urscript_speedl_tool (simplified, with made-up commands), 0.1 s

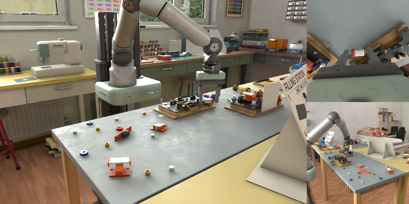R 236 310 984, 0 100 0, -100 0 -7, 60. Camera 373, 0 31 95, 100 0 0

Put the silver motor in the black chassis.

speedl(in_tool([-0.005, 0.002, -0.066, 0.01, 0.00, 0.74]), a=5)
rq_move(139)
